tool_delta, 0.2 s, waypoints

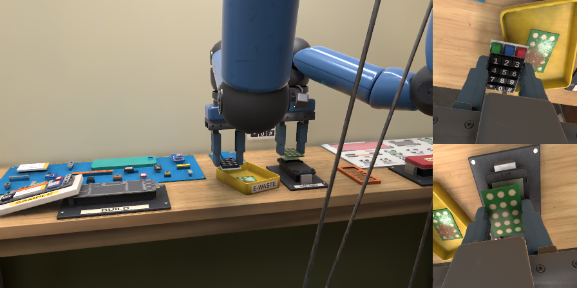R 177 274 971, 0 100 0, 97 0 23, 41. L 24 274 889, 0 100 -1, 98 0 21, 41. Base. Camera 340, 0 26 97, 100 1 0

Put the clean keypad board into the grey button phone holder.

R470506506500500502496 L500500500500500500496
